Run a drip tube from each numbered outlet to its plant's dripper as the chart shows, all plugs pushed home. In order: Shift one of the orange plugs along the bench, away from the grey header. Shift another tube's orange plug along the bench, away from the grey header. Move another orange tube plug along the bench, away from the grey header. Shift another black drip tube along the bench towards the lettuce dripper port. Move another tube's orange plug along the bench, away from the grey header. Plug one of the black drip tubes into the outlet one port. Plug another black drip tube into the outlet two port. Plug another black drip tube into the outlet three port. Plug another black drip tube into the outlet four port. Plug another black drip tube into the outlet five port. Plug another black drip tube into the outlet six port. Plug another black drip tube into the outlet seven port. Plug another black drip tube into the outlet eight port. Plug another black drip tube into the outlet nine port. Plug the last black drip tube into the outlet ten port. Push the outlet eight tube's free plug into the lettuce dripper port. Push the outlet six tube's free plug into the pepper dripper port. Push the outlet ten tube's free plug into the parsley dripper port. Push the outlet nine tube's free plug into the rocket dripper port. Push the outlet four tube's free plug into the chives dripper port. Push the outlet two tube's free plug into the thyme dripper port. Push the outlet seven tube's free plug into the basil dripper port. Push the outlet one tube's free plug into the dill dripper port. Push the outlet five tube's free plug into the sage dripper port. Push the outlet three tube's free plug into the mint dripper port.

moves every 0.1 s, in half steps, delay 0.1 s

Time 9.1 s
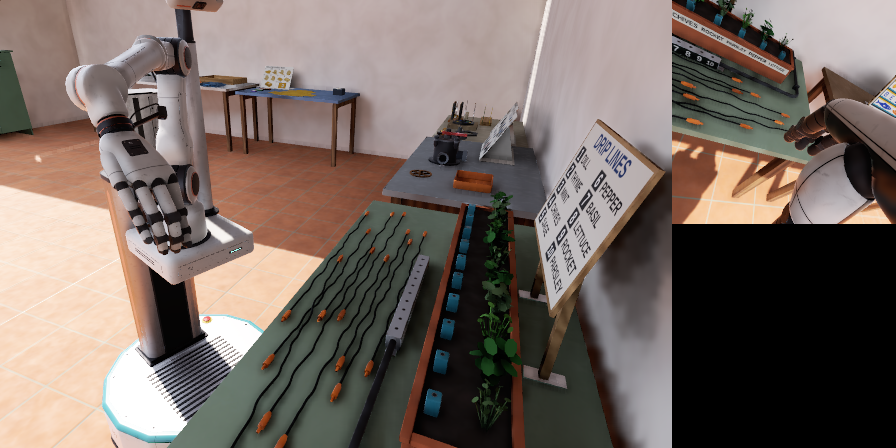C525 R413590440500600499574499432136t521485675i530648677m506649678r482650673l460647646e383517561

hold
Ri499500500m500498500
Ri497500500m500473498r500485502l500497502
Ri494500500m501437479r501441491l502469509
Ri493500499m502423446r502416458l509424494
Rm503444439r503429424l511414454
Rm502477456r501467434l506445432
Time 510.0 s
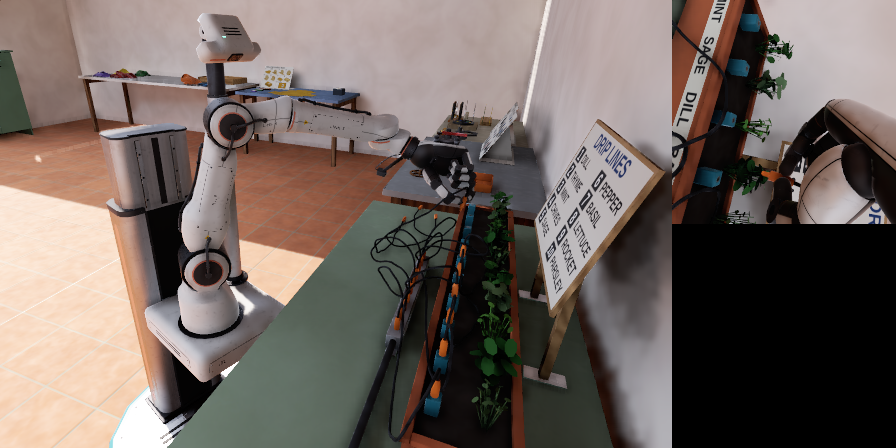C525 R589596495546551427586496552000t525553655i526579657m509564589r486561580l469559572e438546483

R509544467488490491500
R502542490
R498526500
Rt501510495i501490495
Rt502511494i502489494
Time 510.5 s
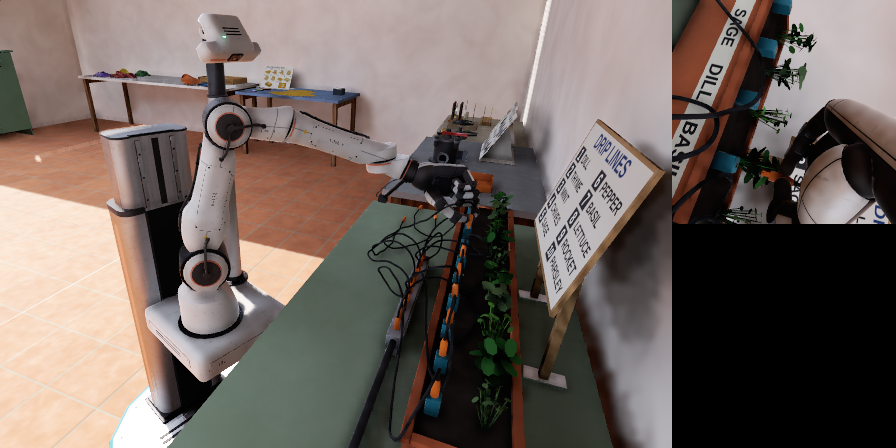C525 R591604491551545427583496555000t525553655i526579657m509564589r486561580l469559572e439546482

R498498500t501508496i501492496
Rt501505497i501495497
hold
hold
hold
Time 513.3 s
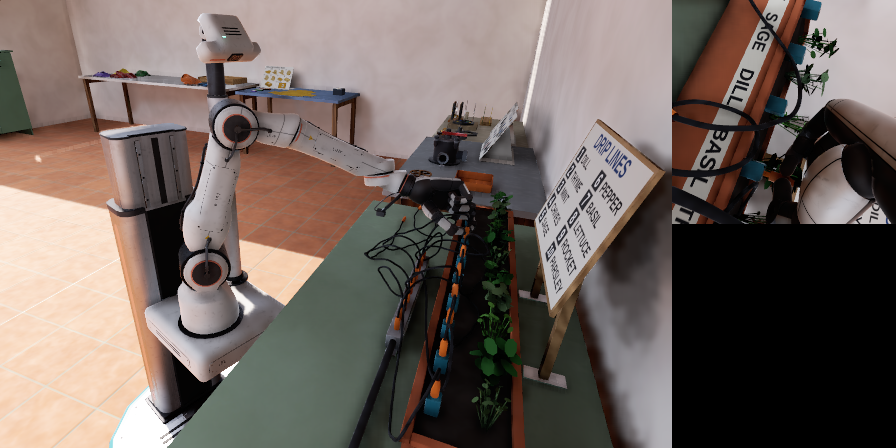C525 R591614491551541424583499555000t525552655i526579657m509564589r486561580l469559572e442547484

R498500498500502500500t501511495i502489495
R498504498500508500500t502514493i503486492
R498508498500512500500t502515493i503485492
R496512497500498500500
R495512495500478500500
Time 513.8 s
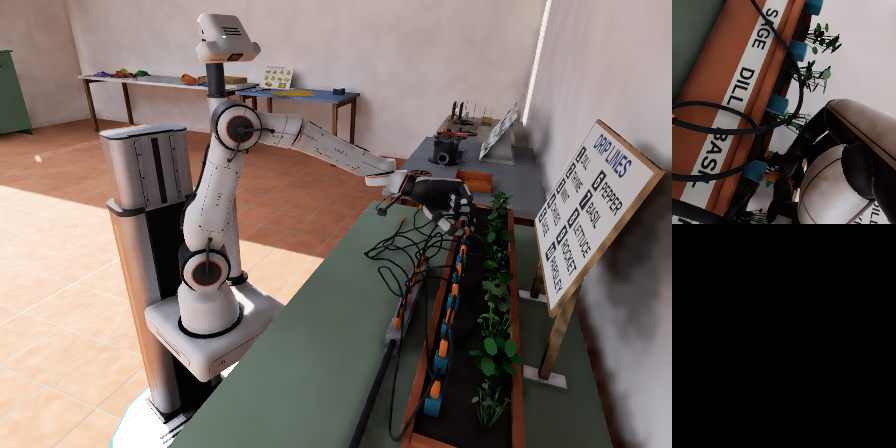C525 R591614491547541422586499551000t525553655i527579657m509564589r486561579l469559572e444547485

R491512492500470500500
R491514494500474502500
R495516495502496502500
R499514496502520500500t503514493i501483490
R501514496500532502500
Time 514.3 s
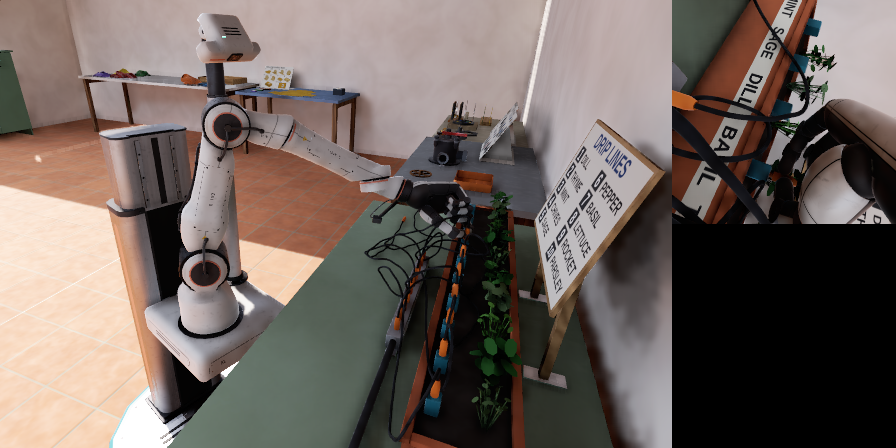C525 R591616491559541431576498565000t523554654i528580658m509564589r486561579l469559572e439546482

R500512498498528502500
R499512496498506502500
R495512495500486502500
R495506495
R496502497500500500500
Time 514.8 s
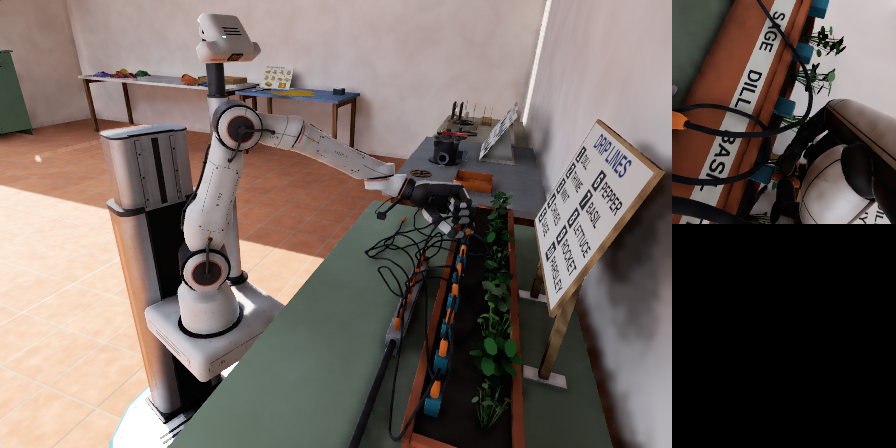C525 R591617491551541424583499555000t521554654i527579658m509564589r486561579l469559572e443547484

hold
R496502497
hold
hold
R496500497t505513493i502485491m500499501r500499501l500500501
R496498497t504505497i501493495m500498507r499500504l501499502
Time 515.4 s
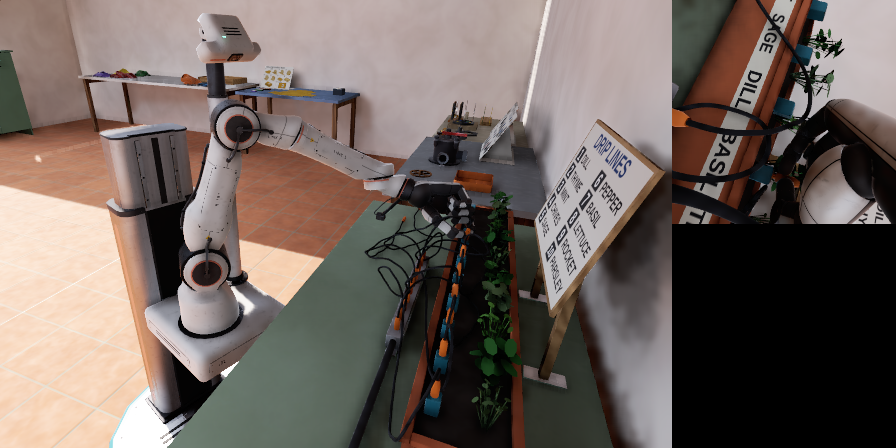C525 R591617491551541424583498555000t521554654i528579658m509564589r486561580l469559572e443547484

R496490497502500502500t503497500i499502498m499501510r500495508l501497507
R498482498t502494500i498506498m499499513r500498507l501497510
R500476498504500503500t501494500i498506499m500499510
R500476498504500503500i498505500r500500503l501499505
R499476496504500503500t500499500i498501500r500500503
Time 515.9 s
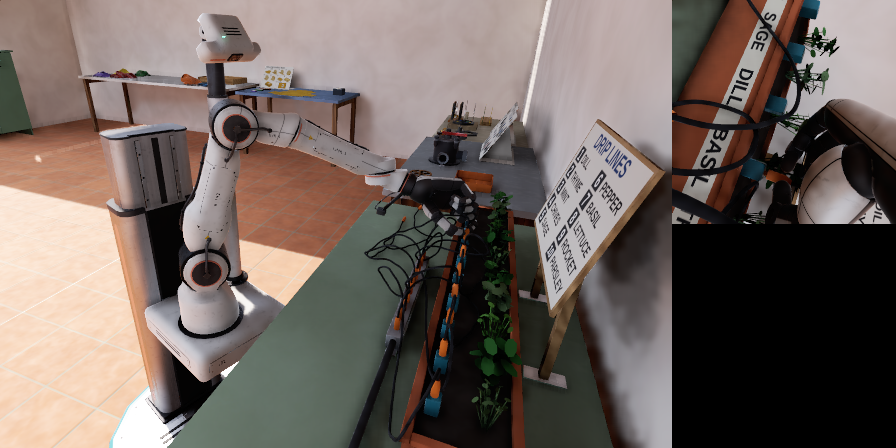C525 R591613490550543425583499555004t524548654i526586656m509562605r486558589l470556583e442547483

R498478498504500503500r500500503l501500502
Rr500500503l500500501
R500496500
Rr500499502
hold
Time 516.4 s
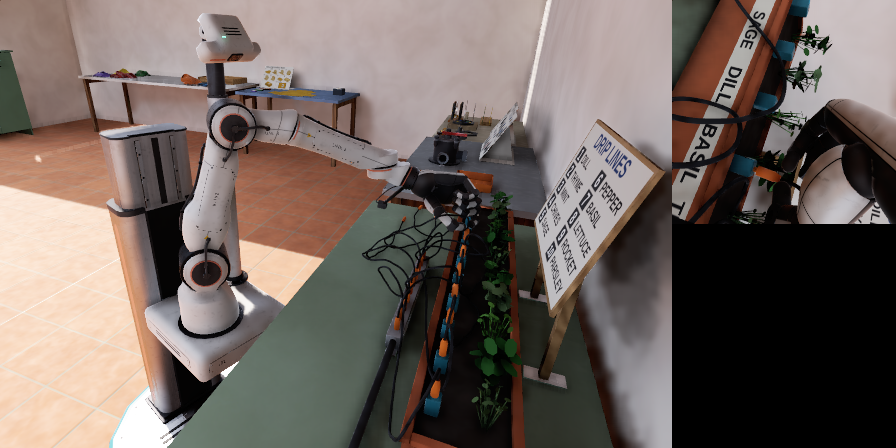C525 R591610490549545426583500555004t524548654i525586656m509562605r486558592l470555585e441546483

Rt500502500i500498500
Rt500505500i501496500
hold
Ri501496500
Rt500503500i500496500
Ri500496500
Rt500503500i500496500
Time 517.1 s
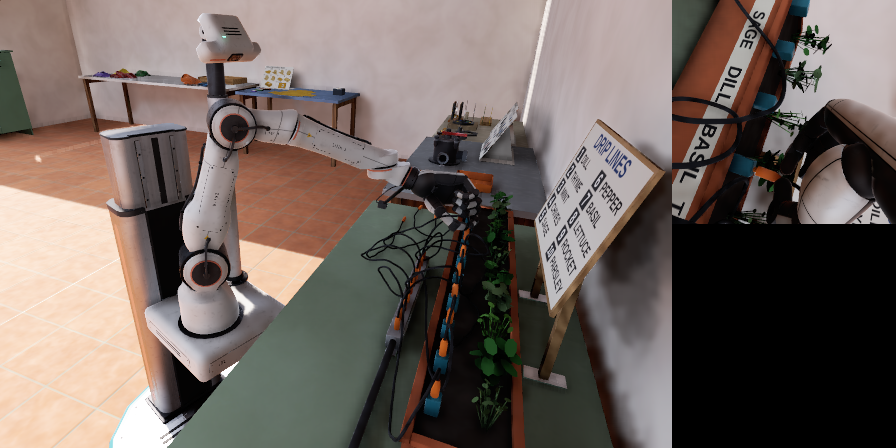C525 R591610490549545426583500555000t524553654i526580656m509562605r486557593l470555585e441546483

Rt500504500i500495500
Rt500499500
Rt501503498i501497498
R498498498t501510495i502491495m500500496r500501497l501501497
Rt502516492i503487492r500500496l501501496
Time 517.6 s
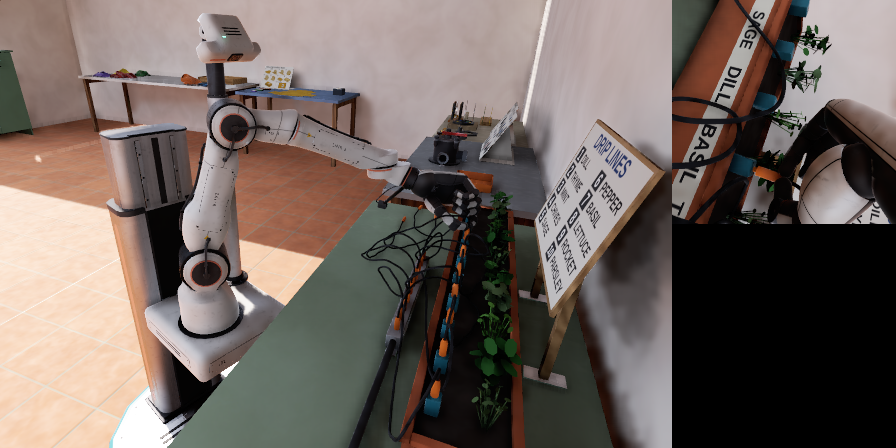C525 R591610490549545426583500555000t524554655i526577657m509562605r486557593l470555585e441546483

Rt502516492i503485491m500500495r500500496
Rt502516492m500500495r500500496l501501496
Rr500500496
Ri499486492m500500496r500501496l501501497
Rm500500496r500501496l500501497
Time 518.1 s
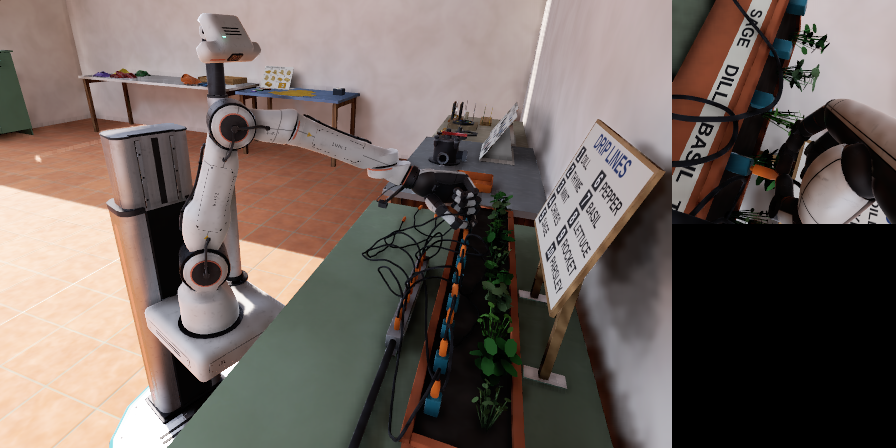C525 R592609490549545426583499555000t525558654i531576657m509562597r486557587l470557579e441546483

Rm500500496r500501496l500501497
R492512500500508502500m500500496r499501496l500501497
R489514502500512502500t500513493m500501496r499501497l500501497
R489516502500496502500r499501497l500501497
R490518500499478504500m500502498r500502498l500501498
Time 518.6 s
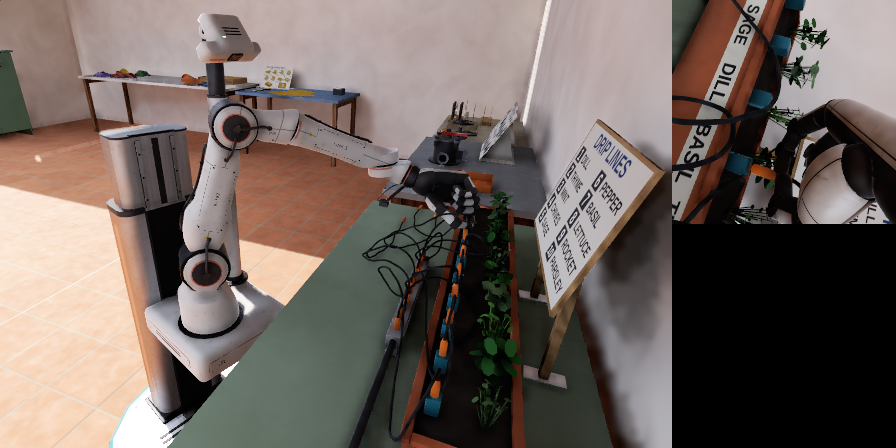C525 R591609490546545423586499551000t526558654i533575657m509562591r486559581l469559574e442547484

R486520497501472504500
R488520500501476504500m500501499r500502499
R492522498501496504500
R496522499502520502500
R500522502499530504500
